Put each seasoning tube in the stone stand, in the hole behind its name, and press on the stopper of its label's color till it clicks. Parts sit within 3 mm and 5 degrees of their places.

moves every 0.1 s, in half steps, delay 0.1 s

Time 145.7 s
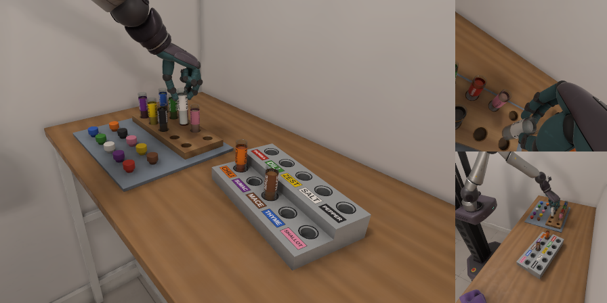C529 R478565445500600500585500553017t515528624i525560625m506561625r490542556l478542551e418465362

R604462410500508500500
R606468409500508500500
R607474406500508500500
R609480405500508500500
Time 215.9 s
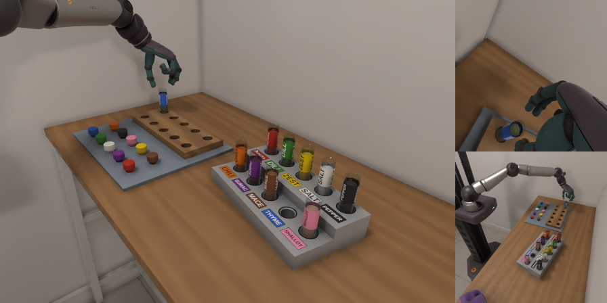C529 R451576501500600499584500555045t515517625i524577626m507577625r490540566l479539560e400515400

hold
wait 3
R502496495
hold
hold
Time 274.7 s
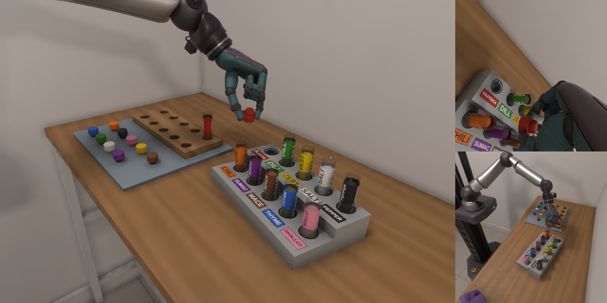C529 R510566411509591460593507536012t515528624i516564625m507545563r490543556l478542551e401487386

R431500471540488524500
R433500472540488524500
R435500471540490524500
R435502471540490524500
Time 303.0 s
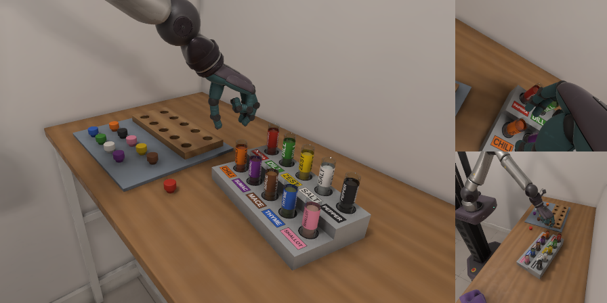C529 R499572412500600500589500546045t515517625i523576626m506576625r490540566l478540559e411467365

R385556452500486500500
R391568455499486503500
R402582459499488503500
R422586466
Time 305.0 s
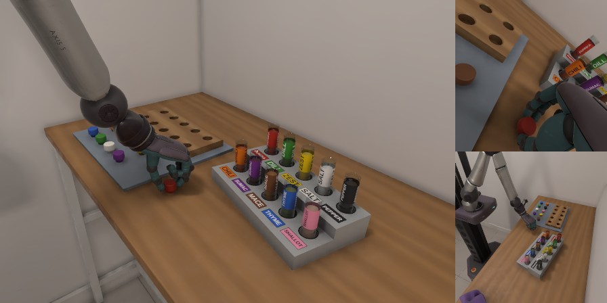C529 R470602401500600500584500555023t515526625i524563626m506564625r490540566l478540559e425468364

Rt500508498i499494498m500497499
Rt502523493i498488496m500492496r500500498l501500498
Rt504535487i497483494m499487493r500500497
Rt503529490i498486495m499489495l501500497
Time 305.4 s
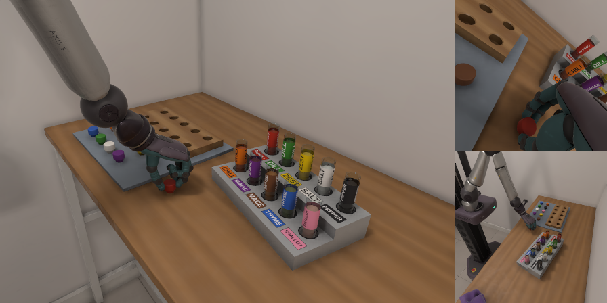C529 R470603401500600500583500555020t515528624i524562626m506563625r490540564l479540558e425468364

Rt503527490i498485495r500500497
Rr500500497l501500498
Rl500500498
R501486497m500488495r500500497l500500498
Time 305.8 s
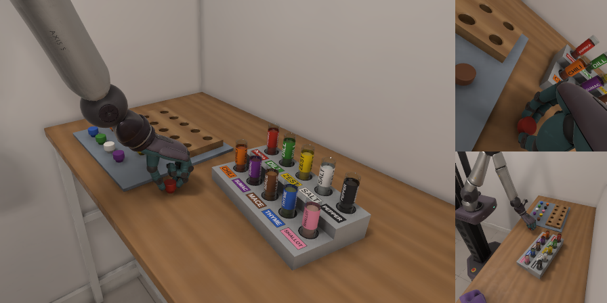C529 R470603401500600500583500555019t515529624i524562626m506563625r490540561l479540555e425468364

R504464498
R515434503r500501497l500501498
R532408510
R555396519
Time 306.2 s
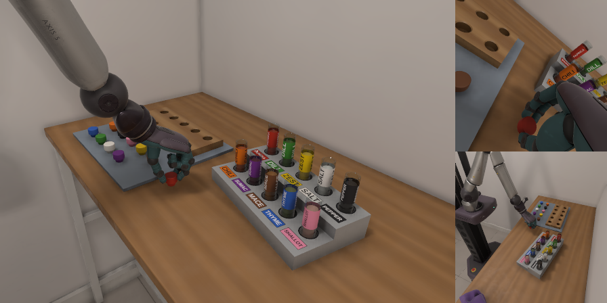C529 R473594402500600500583500555019t515529624i525562626m506563625r490541558l479541553e419464359

R575398527r499501498l500501498
R590410534
R603422537
R609434540r500502499
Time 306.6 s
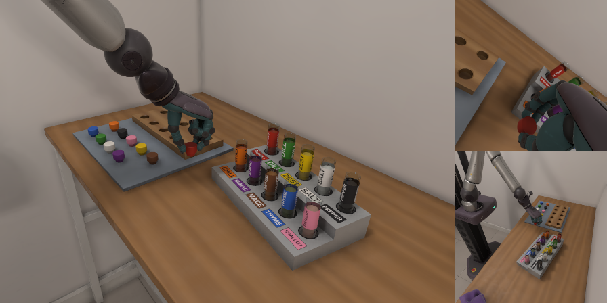C529 R487578408500600500583500555019t515529624i525562626m506563625r490542556l478542551e414462358

R613442540
R616450541
R619454542e553536540
R620460544e559544544
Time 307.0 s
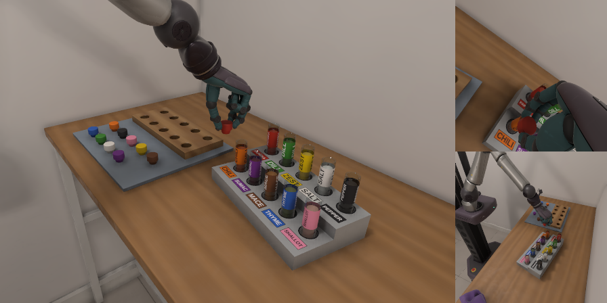C529 R506569415500600499583501555019t515529624i525562626m506563625r490543555l478542551e421467363

R621468546e566550545
R609484540e568552539
R587504529t504528490i497484494m500487494e562548533
R557516518
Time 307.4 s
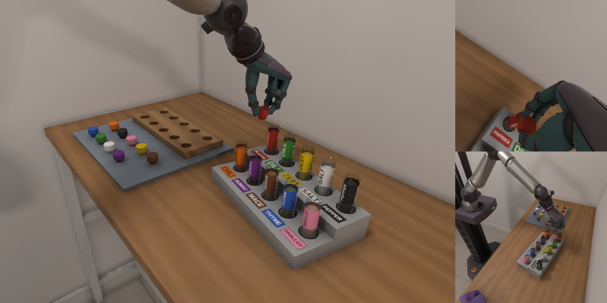C529 R525566422500600499583501555019t515529624i525562626m506563625r490543555l478542551e432475370

Rt505532487i496482493m499485493
Rt504527490i497485494m499488494
hold
hold
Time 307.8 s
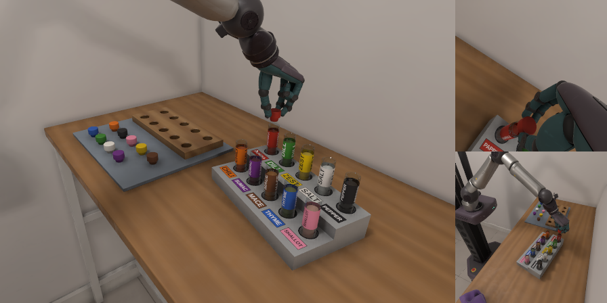C529 R529568423500600500583500555019t515528624i525562626m507563625r490543555l478542551e435478372

R502506499
R502514499
R502518499
R501518497
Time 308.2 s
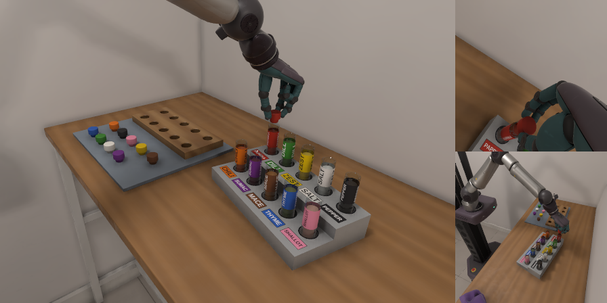C529 R529569424500600500584500555019t515528624i525562625m507563625r490543555l478542551e436478372

R498518496
R498518496
hold
hold
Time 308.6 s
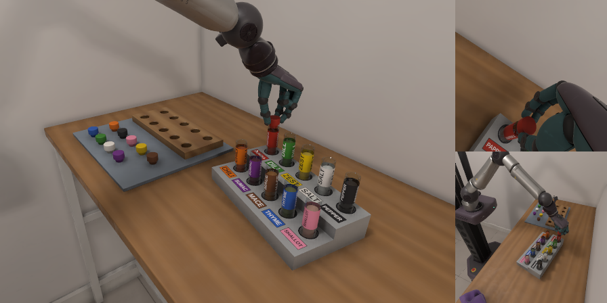C529 R529573424500600500583500555019t515528624i525562625m507563625r490543555l478542551e437479372

R501500497
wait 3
R498502496
R498504496
R499508498
R499512498t505531488i496483494m499486494
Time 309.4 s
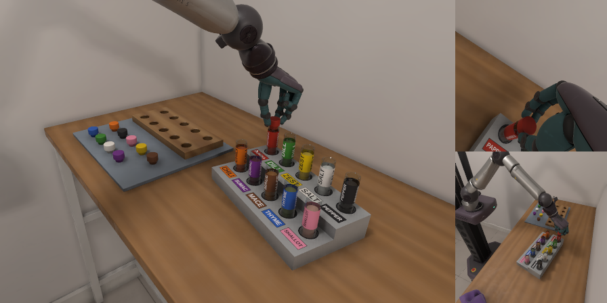C529 R529573424500600500583500555019t515528624i525562625m507563625r490543555l478542551e437479372

R499514498t505535485i496481493m499484493
R498514496t506538483i496479492m499483492
hold
R498514496i495479491
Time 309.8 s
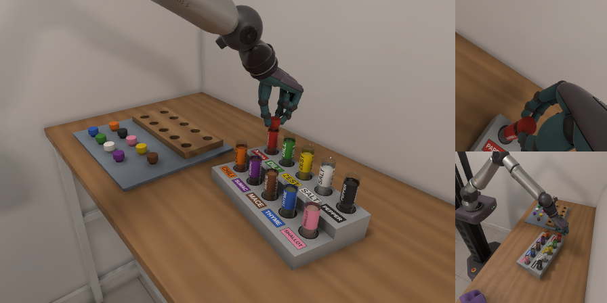C529 R529573424501600500584499555019t516528624i526561625m507563625r490543555l478542551e437480373

hold
hold
R496520497
R496526497
R496528497
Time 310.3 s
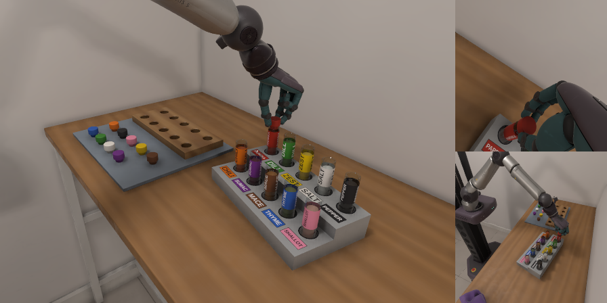C529 R529573424501600500584499555019t516528624i525561625m508563624r490543555l478542551e438480373

R495530496t504538482i495481492
hold
hold
hold
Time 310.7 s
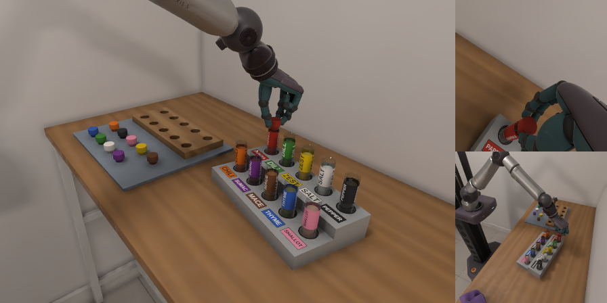C529 R529574424501600501584499555019t515528624i524561625m508563624r490543555l478542551e438480373

R496512497t504530489i497485495m498487495
R496498497t501510498i499495499m499495499
R496496497t500499500i500501500m500501500
R498496496t500497500i500503500m501503500
Rt500496500i500505500m501505500
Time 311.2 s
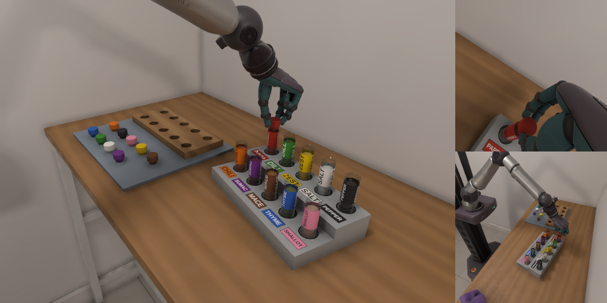C529 R529573424500600500584500555022t514526624i524563626m507564625r490543555l478542551e437480372

Rt501489500i500515500m501514500r500498504l500499504
Rt501491500m500512500l500499503
Rt501494500i500508499m499507500r500498507l501498506
Rt500499500r500500504l500500503
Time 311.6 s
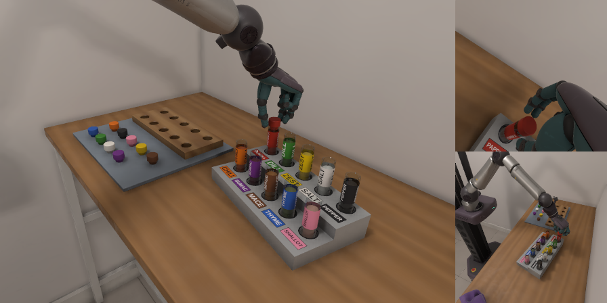C529 R529573424500600500583500555045t515517624i524577626m508577625r490541559l478540554e437479372

R499486498i500499500r500500502l500500503
R499462498t500501500r500500502l500500502
R479444499
R445440499r500500502
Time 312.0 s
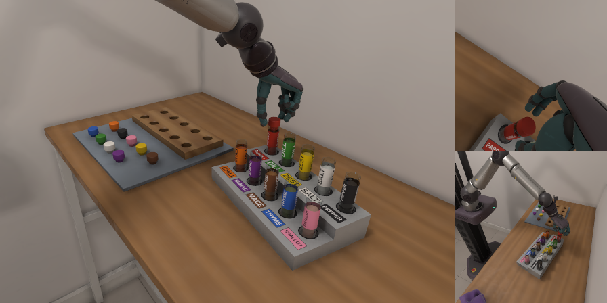C529 R529570424500600500583500555045t515517624i524576625m507577625r490541563l478540558e435478371

R409460502r500500502l501500501
R386486503
R376514504
R375530502r500499501l500499501
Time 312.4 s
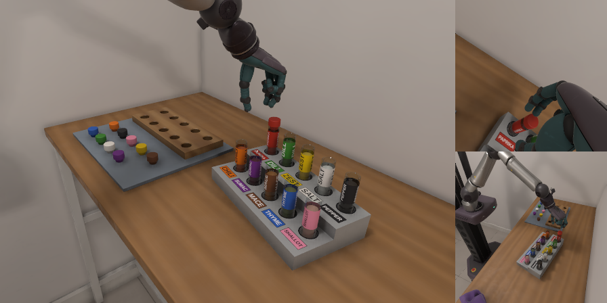C529 R517564425500600500584500555044t515517624i524576625m507577625r490541565l479540559e426472369

R375540502e417490500
R377544501e419496504
R377548503e420502506
R379550502e422506507
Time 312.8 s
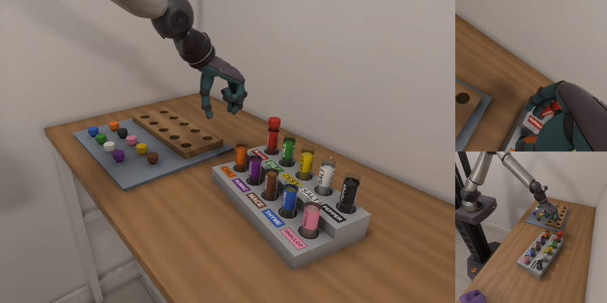C529 R493571426500600500584500555044t515517624i524576625m507577625r490540566l479539560e408469369

R382554503e421512509
R382556503e421516512
R384560502e420524515
R388566502e422530518
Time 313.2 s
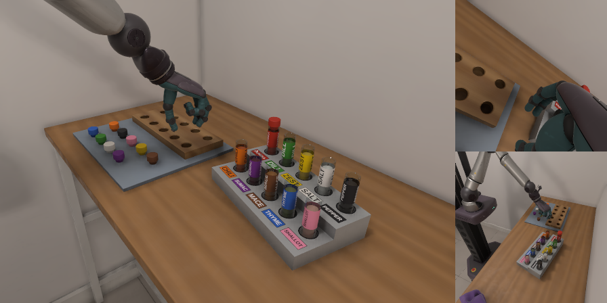C529 R473580427500600500584500555044t515517624i524576625m507577625r490540566l479539560e395472370

R403566501e434534521
R428564499e456532523
R456550498e476524519
R478530498e491516514
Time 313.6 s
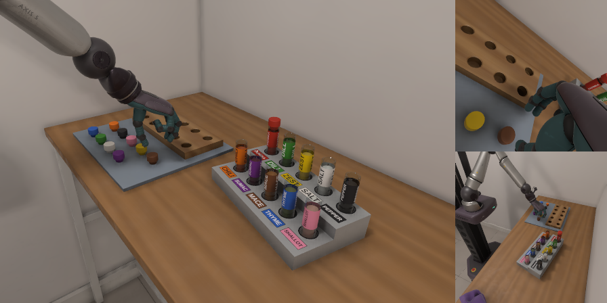C529 R458590427500600500583500555044t515517624i524576625m507577625r490540566l479539560e387476373

Re497506506
hold
hold
hold
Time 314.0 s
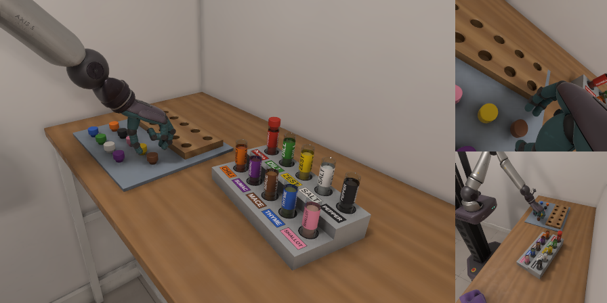C529 R456594427500600500584500555044t515517624i524576625m507577625r490540566l479539560e386477375

R501512497t500505500i500495500m500496500
R501524497
R501532497i500495500m500495500
R502530499t500504500i500495500m500496500
R499520498i500495500m500496500
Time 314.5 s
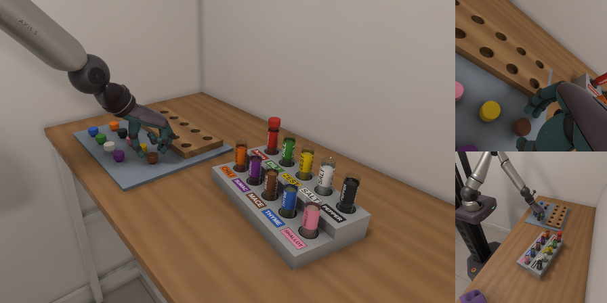C529 R456597427500600500584500555036t515522624i524571625m507573625r490540566l479539560e387479377

R501510497t500504500i500494500m500496500
Rt500504500i500494500m500496500
Rt500504500i500494500m500496500
Rt500504500i500496500m500496500
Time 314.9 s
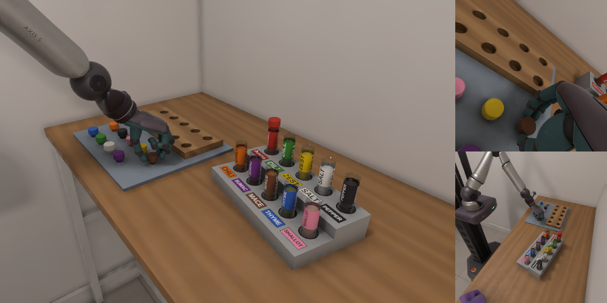C529 R456600427500600500584500555025t515526624i524564626m507567625r490540566l479539560e389480378

Rt500499500i500500499m500496500
Rm500496500
Rt500502499i499497499m499500500
Rt501517496i498491498m499496498r500500498l500501498
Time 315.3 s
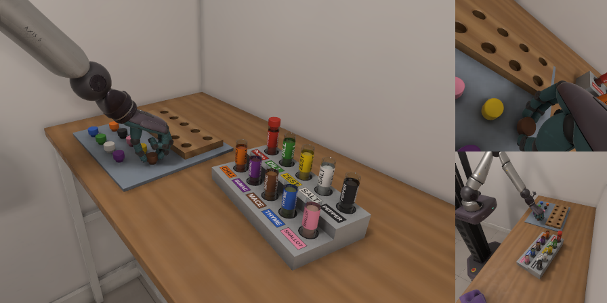C529 R456600427500600500584500555024t515525625i524564625m507563625r490540566l479539560e389480378

Rt502527492i498486497m499491496r500500497l501500497
Rt503527492i498486496m500490496r500500497l501501497
Rt503525491i498485495m500489495r500500497l501501497
R504488495t503527490i497484494m500488495r500500497
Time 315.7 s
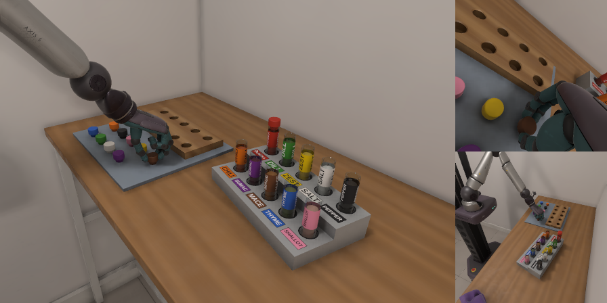C529 R456600427500600500583500555019t515528624i524562626m506563625r490540564l479539557e389480378

R513468491m500487495r500500497l500500498
R532446479t504528490i496483494r500500497l500500498
R558432463l500500498
R580430450m499487494r500501497l500501498
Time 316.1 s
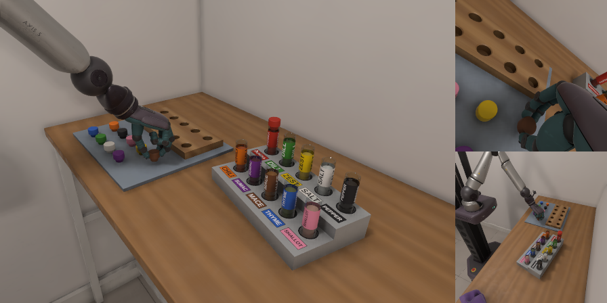C529 R459595426500600500583500555019t515529624i524562626m507563625r490540560l479540554e392475374

R596434441
R601440438
R605446437t504530488i497482493m499487494r500501499l500501498
R606448436
